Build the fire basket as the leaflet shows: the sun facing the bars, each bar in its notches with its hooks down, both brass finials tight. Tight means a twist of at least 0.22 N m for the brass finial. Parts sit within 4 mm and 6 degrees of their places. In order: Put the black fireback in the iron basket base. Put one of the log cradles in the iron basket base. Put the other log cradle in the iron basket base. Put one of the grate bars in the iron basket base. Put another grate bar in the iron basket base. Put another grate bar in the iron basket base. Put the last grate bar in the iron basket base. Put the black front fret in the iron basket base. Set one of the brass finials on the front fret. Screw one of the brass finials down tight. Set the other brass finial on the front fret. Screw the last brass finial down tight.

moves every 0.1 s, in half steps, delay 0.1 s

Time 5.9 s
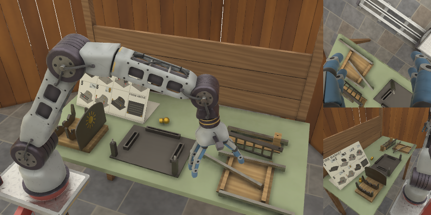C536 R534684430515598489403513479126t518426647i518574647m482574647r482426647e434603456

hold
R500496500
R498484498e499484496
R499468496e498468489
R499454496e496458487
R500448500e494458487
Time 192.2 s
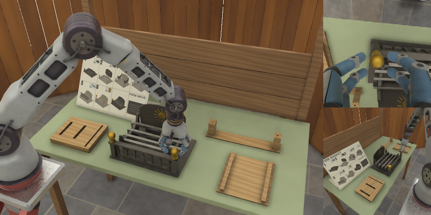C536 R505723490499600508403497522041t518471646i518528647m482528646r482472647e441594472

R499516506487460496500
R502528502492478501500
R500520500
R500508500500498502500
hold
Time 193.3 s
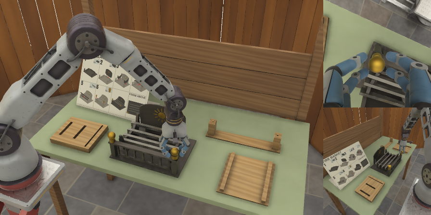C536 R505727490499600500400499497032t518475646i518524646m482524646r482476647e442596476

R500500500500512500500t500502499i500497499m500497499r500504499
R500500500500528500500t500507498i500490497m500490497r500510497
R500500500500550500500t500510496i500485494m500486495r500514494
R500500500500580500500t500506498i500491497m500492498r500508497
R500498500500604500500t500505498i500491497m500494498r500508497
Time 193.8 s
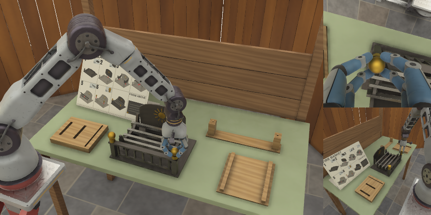C536 R505728490499600500402499519012t519486645i518513645m482512644r482488645e442596476

R500498500500616500500t500507498i500490496m500493497r500510496
R500498500500620500500t500508497i500488495m500490496r500512495
R500498500500620500500t500510496i500486494m500488495r500514494
R500498500500620500500t500511496i500484493m500486494r500516493
R498498500500620502500t499511495i500483492m500486493r500517492
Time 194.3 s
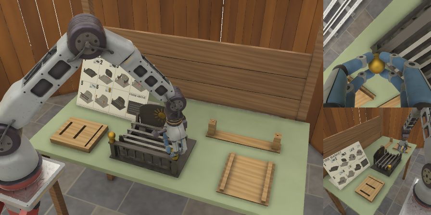C536 R505728490500600500455500590010t519486645i518512645m482511645r482488645e442596476

R498498500500620502500
R498498500500618500500t499510496i500482492m500484493r500519492
R498496500500618500500
R498496500500620500500
R498496502500620500500i500481491m500483492
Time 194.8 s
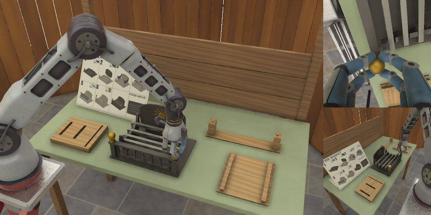C536 R505728490500600500567500574005t519490645i518511645m482510644r482489645e442596476

R498498502500620500500
R498498502500620500500i500482492m500484493r500517492
R498496502500620500500t499509496i500483493m500485494r500516493
R498496502500618500500i500484493
R500498502500618500500t499508496i500484493m500486494r500515493
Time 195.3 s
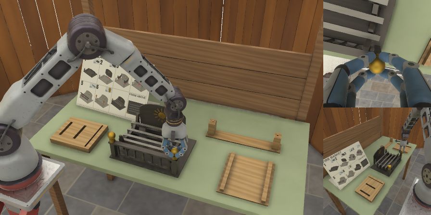C536 R505728490500600499597500474005t520490645i518511646m482511645r482490645e442596476

R500498502500620500500t499507497i500485494m500487495r500514494
R500496502500620500500i500486494m500488495r500513494
R500496502500620500500t499506498i500487495m500489496r500512495
R500498502500620500500r500511495
R500498502500620498500t498505498i500488495m500490496r500511496
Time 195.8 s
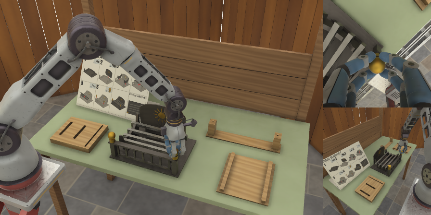C536 R505728490499600499522500402006t520490645i518512646m482511645r482490646e442596476

R500498502500620498500i500489496m500491497r500509496
R500498502500618500500t498504499i500491497m500493498r500508497
R500498502500618500500t499503499i500492497m500494498r500507497
R500498502500612500500i500493498r500506498
R500498502500572500500t499502499i500494498m500496498r500504498
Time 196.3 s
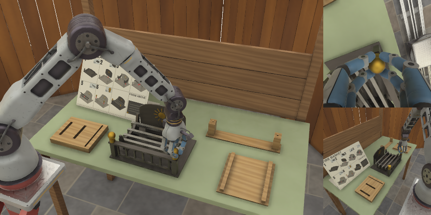C536 R505728490500600500423499436007t520489646i518512646m482511646r482489646e442596476

Rt499501500i500496499m500497500r500503499
R500498500500504500500i500497499m500498500r500502499
Rt499500500
Ri500498499m500499499r500502499
R502498502500498500500t499498500i500500499m500501500r500499500
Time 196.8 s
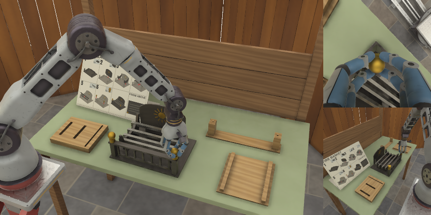C536 R505728490499600500407499463008t520489646i518512647m482512646r482488646e442596476

R502498502500496500500t499495500i500504500m500505500r500495500
R500498502500490500500t499492500i500507500m500508500r500492500
R500498500500484500500t499493500i500506500m500507500
R500500500500468500500i500505500r500495500
R500500500500448500500
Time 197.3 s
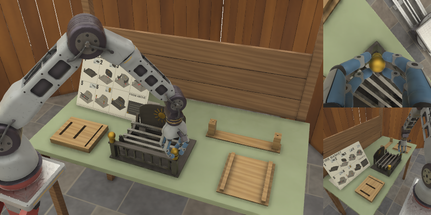C536 R505728490499600500410499457021t519482646i518518647m482518646r482482646e442596476

R500500500500420500500i500501500r500499500
R500500500500396500500
R500502500502384500500i500499500
R498502500502380500500
R500500498500380500500
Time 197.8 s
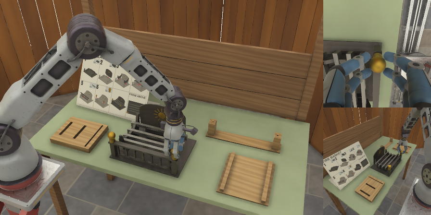C536 R505728490499600500476500403025t518480646i518520647m482520646r482480646e442596476

R500500500500380500500
R500500500500380500500
R500500500500380500500
R500500500500382500500
R500500500502382500500
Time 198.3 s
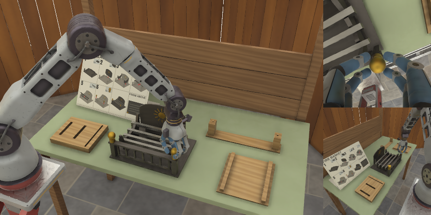C536 R505728490500600499575500434024t518480646i518520647m482520646r482480646e442596476

R500500500502380500500
R500500500500380500500
R500500500500380500500
R500500500500380500500
R500500500500380500500
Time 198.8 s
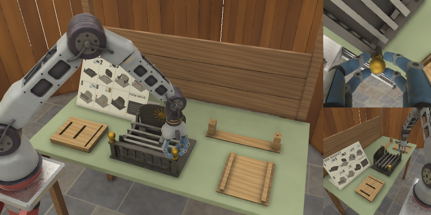C536 R505728490500600500596501527024t518480646i518520647m482520646r482480646e442596476

R500500500500380500500
R500500500500382500500
R500500500500382500500
R500500500500380500500
R500500500500380500500
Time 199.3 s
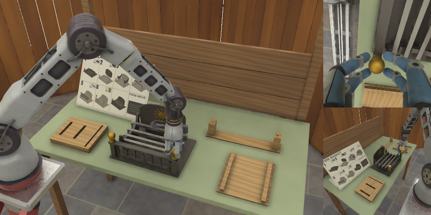C536 R505728490500600500521500598024t518480646i518520647m482520646r482480646e442596476

R500500500500380500500
R500502500500380500500
R500502500500380500500
R500500500500380500500
R500500500500380500500
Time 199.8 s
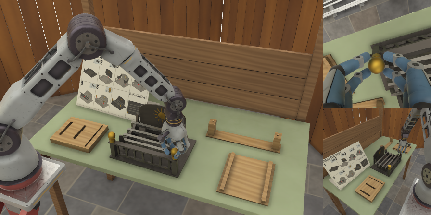C536 R505728490500600500416500554024t518480646i518520647m482520646r482480646e442596476

R500500500500390500500
R500500500500430500500
R500500500500472500500
hold
R500500500
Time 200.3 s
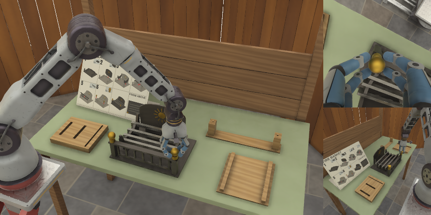C536 R505728490499600500400499492024t518480646i518520647m482520646r482480646e442596476

R500500500500502500500t500501500i500498500m500499500r500501500
R500500500500506500500t500504500i500495500m500496500r500504500
R500500500500512500500i500495500
R500500500500528500500t500504500i500495500m500496500r500504500
R500500500500550500500t500504500i500496500m500496500r500505500
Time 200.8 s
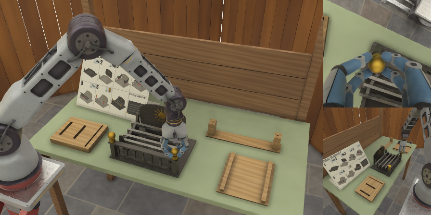C536 R505728490499600500400499499017t518483646i518516647m482517646r482483646e442596476

R500500500500580500500t500501500i500498500m500499500r500501500
R500500500500606500500t500504498i500493497m500494498r500506498
R500500500500618500500t500507497i500489495m500490496r500510496
R500498500500620500500t500509496i500487494m500487495r500513495
R500498500500620500500t500510496i500486494m500487495r500514494
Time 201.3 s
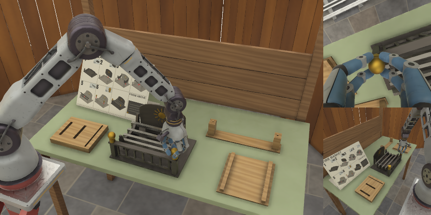C536 R505728490500600500433500575009t519486646i518511646m482512645r482487646e442596476

R500498500500620500500t500510496i500485493m500486494r500515493
R500498500500622500500t500510496i500483492m500484493r500517492
R500496500500622500500m500485492
R500496500500620500500t499510496i500481491m500482492r500519492
R498496500500620500500
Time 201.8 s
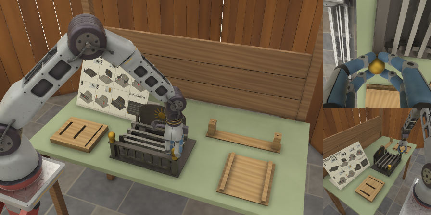C536 R505729490500600500537500593003t519490644i518510645m482511645r482488645e442596476

R498496500500620500500
R498496500500620500500i500482492m500483493r500518492
R498496500500620500500t499509496i500484493m500484493r500516493
R498496500500622500500t499508497i500485494m500486494r500515494
R498496502500622500500t499507497i500487494m500487494r500513494
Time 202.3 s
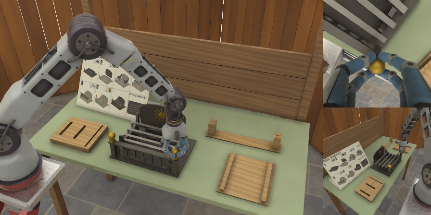C536 R505728490500600499600500509003t519491645i518510646m482511645r482489646e442596476

R498496502502620500500t499506498i500488495m500488495r500512495
R500496502502620500500t499505498i500490496m500490496r500510496
R500496502500620500500t499503499m500491497r500508497
R500496502500620500500t499502499i500492497m500493498r500507498
R500496502500620500500t499501499i500494498m500495498r500505498
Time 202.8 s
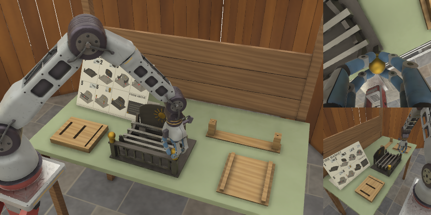C536 R505728490500600500553500415005t519490645i518511646m482512646r482489646e442596476

R500498502500622500500t499501500i500495499m500496499r500504499
R500498502500622500500t499500500i500496499m500497499r500503499
R500498502500620500500i500496499r500502499
R500498502500620500500i500497499m500498499
R500498502500620500500t499499500r500501499
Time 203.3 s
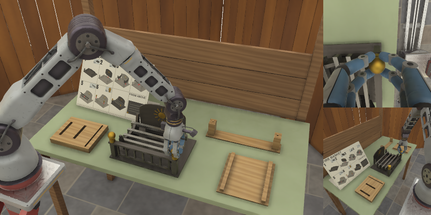C536 R505728490500600500448500414006t519489646i518511647m482513646r482488647e442596476

R500498502500612500500i500498499
R500498502500572500500
R500498502500528500500t499500500i500497499
Rt499502499i500495498m500496498r500504498
Rt499503499i500494498m500494498r500506498
